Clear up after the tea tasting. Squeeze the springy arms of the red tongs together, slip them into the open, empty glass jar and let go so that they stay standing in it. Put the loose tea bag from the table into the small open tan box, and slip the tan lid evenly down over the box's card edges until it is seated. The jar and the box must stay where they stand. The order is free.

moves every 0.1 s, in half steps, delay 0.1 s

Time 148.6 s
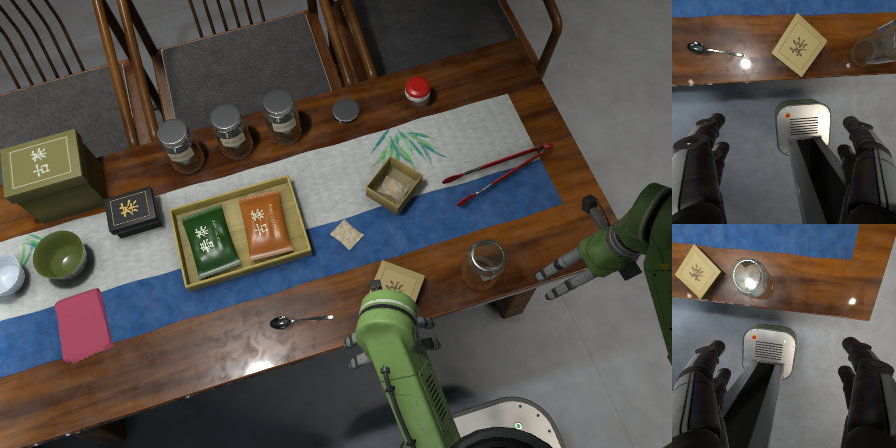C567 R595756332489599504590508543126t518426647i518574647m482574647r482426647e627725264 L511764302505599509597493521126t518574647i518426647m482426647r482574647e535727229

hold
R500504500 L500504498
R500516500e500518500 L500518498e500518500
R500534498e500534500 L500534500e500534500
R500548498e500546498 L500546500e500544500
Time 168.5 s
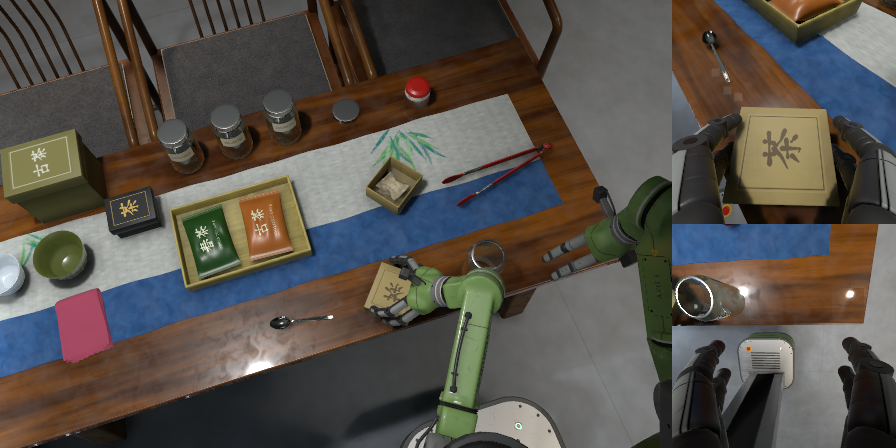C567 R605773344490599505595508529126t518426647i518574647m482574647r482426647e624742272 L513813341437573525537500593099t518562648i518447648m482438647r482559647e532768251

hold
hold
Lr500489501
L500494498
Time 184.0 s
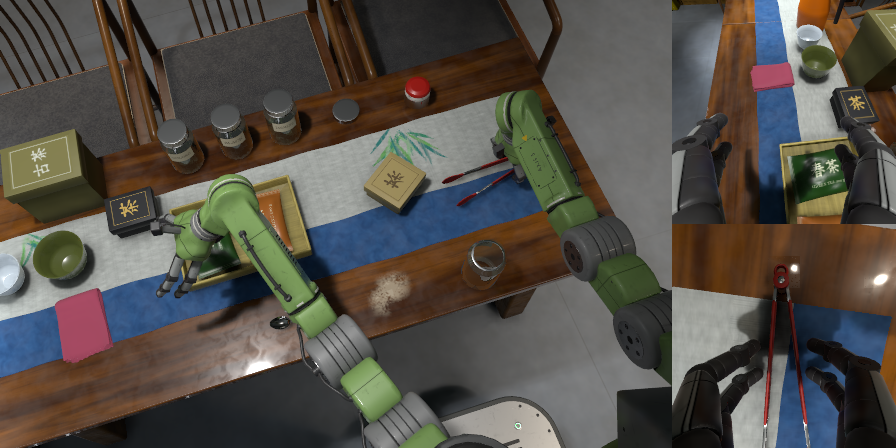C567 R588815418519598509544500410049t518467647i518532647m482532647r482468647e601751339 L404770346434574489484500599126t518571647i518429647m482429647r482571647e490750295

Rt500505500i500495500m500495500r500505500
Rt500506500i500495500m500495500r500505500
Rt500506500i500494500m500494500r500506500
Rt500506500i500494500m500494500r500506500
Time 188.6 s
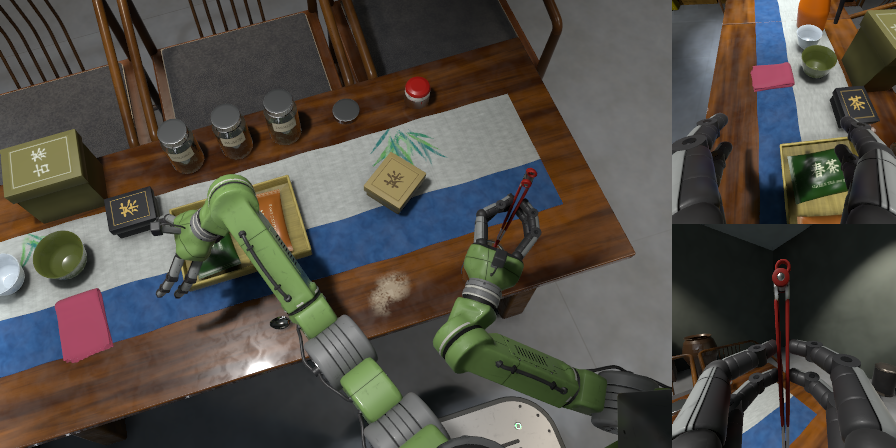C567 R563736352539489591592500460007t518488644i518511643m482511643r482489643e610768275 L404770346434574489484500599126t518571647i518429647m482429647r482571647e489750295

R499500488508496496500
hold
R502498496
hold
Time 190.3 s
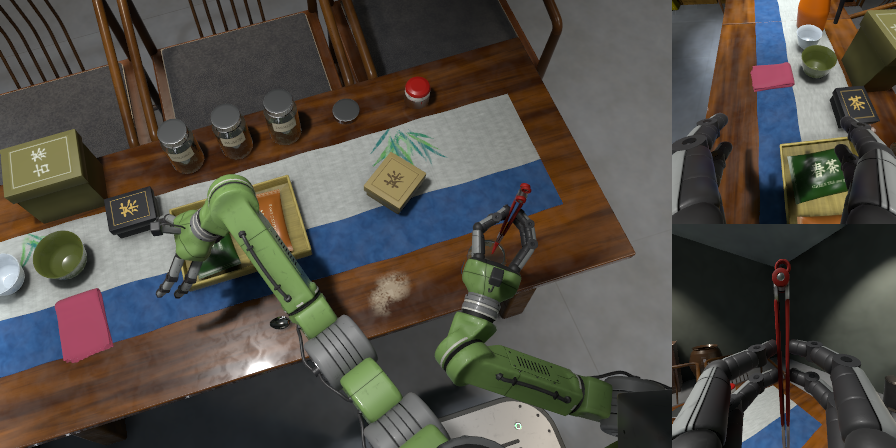C567 R563740351537481591593500463007t518488644i518511643m482511643r482489643e612771274 L404770346434574489484500599126t518571647i518429647m482429647r482571647e489750295

R502548498
R502554498
R502564498
R502570498
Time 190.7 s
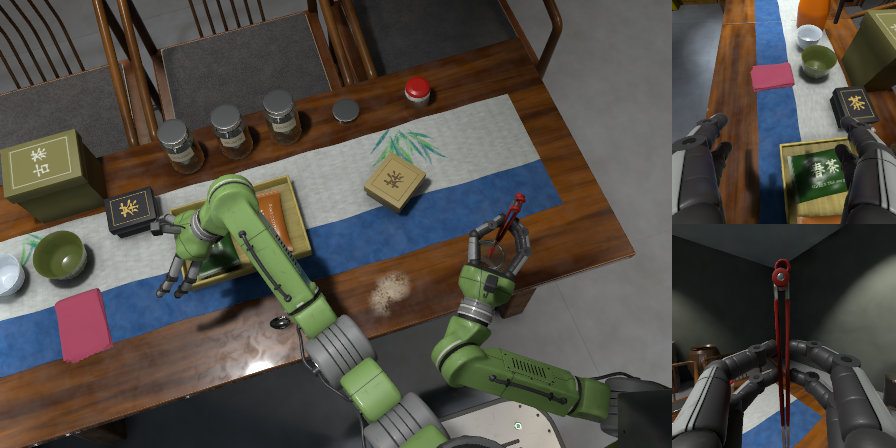C567 R563751351538480591592501462007t518488644i518511643m482511643r482489643e613773274 L404770346434574489484500599126t518571647i518429647m482429647r482571647e489750295

R502572498
R502572498
R502564498
R504552498
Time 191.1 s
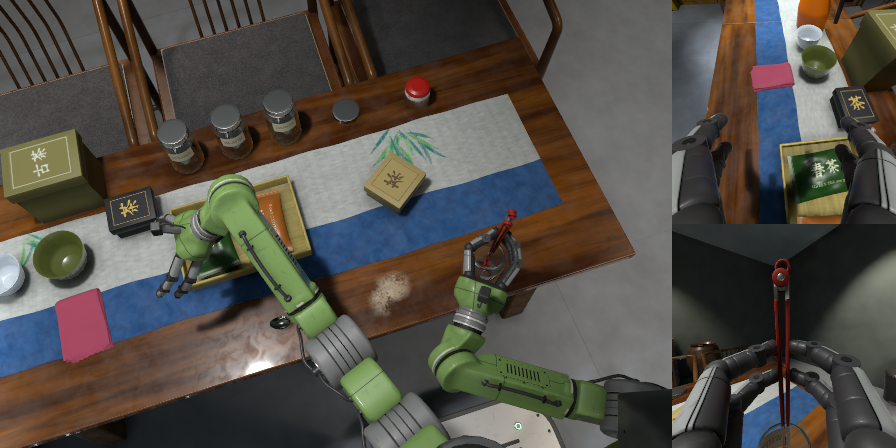C567 R563767351538480591592501462007t518488644i518511643m482511643r482489643e613777273 L404770346434574489484500599126t518571647i518429647m482429647r482571647e489750295

R504540498
R502528500
R502514500
hold
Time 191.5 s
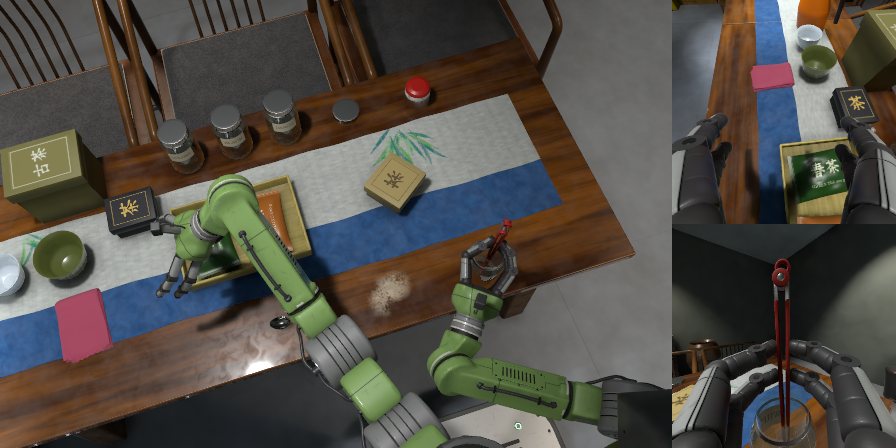C567 R563775351538480591592501462007t518488644i518511643m482511643r482489643e613778274 L404770346434574489484500599126t518571647i518429647m482429647r482571647e489750295

hold
Rt500516492i500478488m500484493r500517492
R502500498t500506498i500492497m500494498r500506498
Rt500499500i500501500m500501500r500499500
Rt500499500m500501500r500499500
Rt500498500i500501500m500502500r500499500
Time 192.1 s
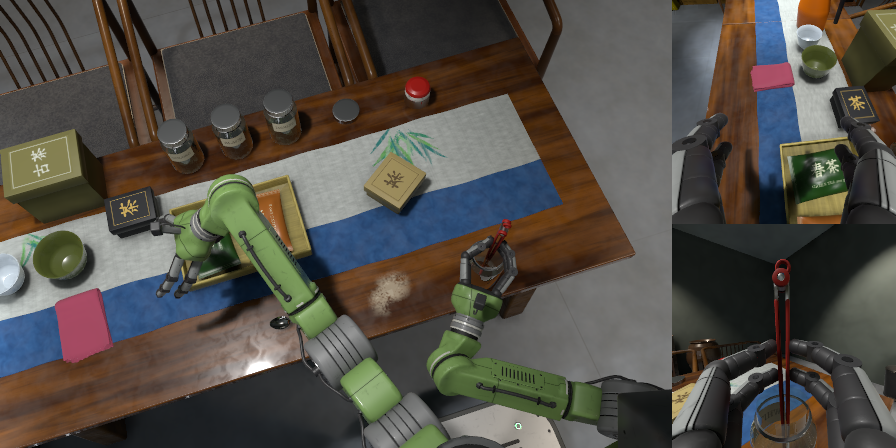C567 R563775351538481591592501462013t518485644i518514644m482514644r482485644e613778274 L404770346434574489484500599126t518571647i518429647m482429647r482571647e489750295

Rt500499499i500501499r500500499
Rt500495500i500505500m500505500r500497499
Rt500486501i500514501m500514501r500488500
Rt500477501i500522501m500523501r500481500
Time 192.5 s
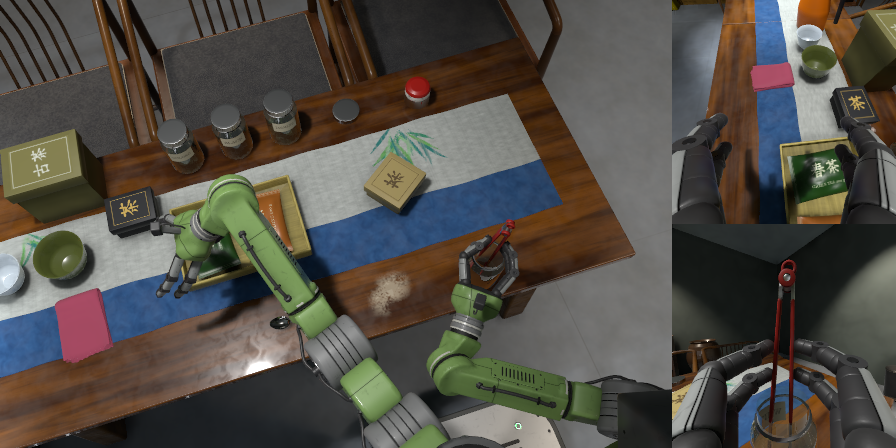C567 R563775351538481591592501462026t518479645i518521645m482521645r482477645e613778274 L404770346434574489484500599126t518571647i518429647m482429647r482571647e489750295

Rt500479501i500524501m500528500r500476500
Rt500488501i500514501m500517501r500484501
Rm500506501r500494501
R500498496i500500501m500498501r500501501
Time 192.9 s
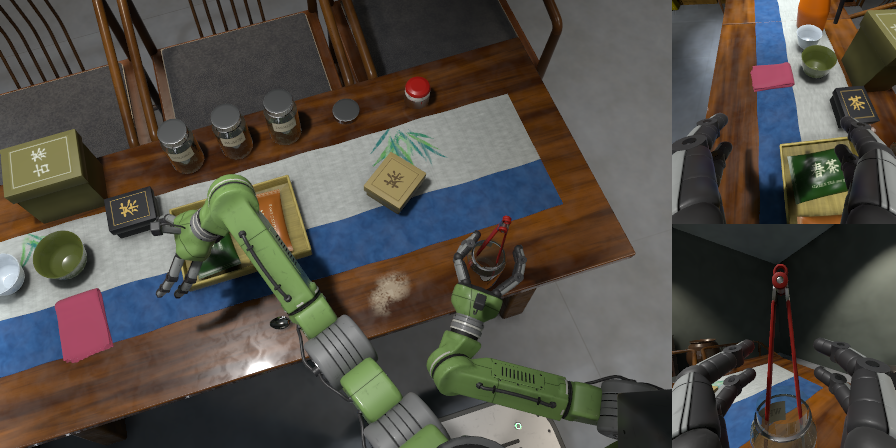C567 R563775351538481591592501462067t518459646i518542646m482545646r482456646e613778274 L404770346434574489484500599126t518571647i518429647m482429647r482571647e489750295

R495496480m500496500
R486492461500498502500
R477488441r500501500
R471486427502500500500
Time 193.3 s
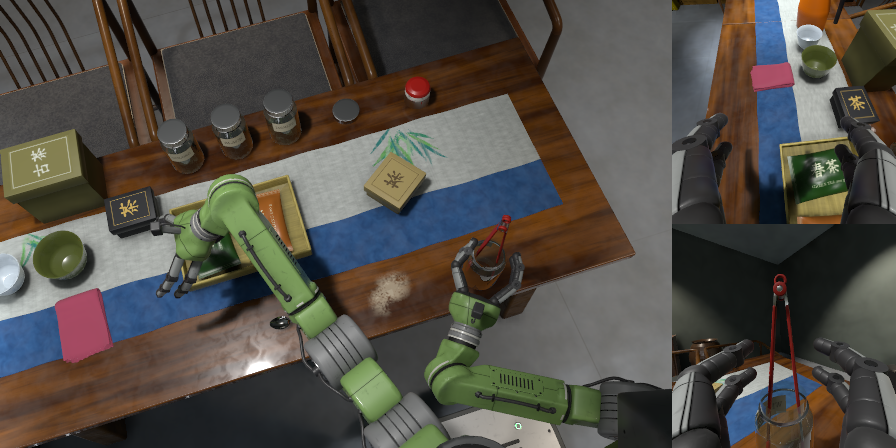C567 R560774343537481591593501463066t518459646i518541647m482541646r482459646e612777273 L404770346434574489484500599126t518571647i518429647m482429647r482571647e489750295

R466478418
R466472416
R469470425
R477470437500500500500e472484489 Le500502502
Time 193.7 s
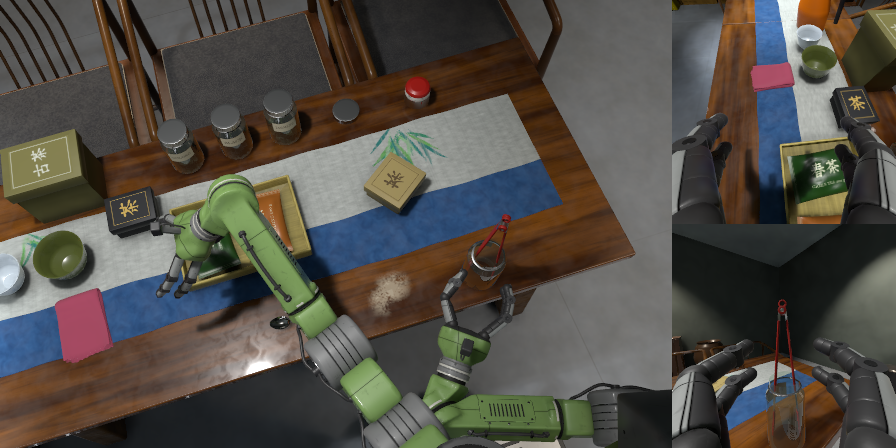C567 R553769326536480591593501463066t518459646i518541647m482541646r482459646e607776270 L404770346434574489484500599126t518571647i518429647m482429647r482571647e489750295

R482474453
R487482467
R495488482
hold
